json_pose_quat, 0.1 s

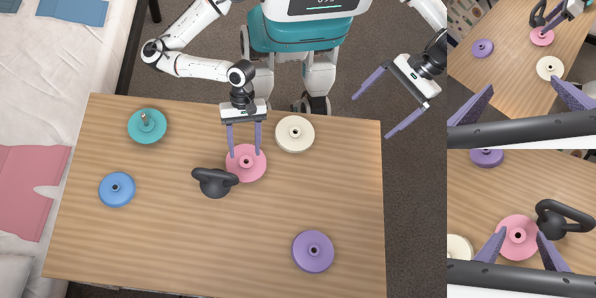R 474 -258 85, 54 1 -84, 1 -100 0, 66. L 465 89 241, 25 -52 -82, -90 -44 0, 128. Camera 920 -370 1229, -37 4 -93, 11 99 0
{"right": {"position": [0.474, -0.258, 0.085], "rotation": [0.001, -0.959, -0.005, -0.284], "gripper": 0.066}, "left": {"position": [0.465, 0.089, 0.241], "rotation": [0.161, 0.809, -0.505, 0.255], "gripper": 0.128}}

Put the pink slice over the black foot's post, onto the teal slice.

{"right": {"position": [0.474, -0.252, 0.073], "rotation": [0.001, -0.959, -0.004, -0.285]}}
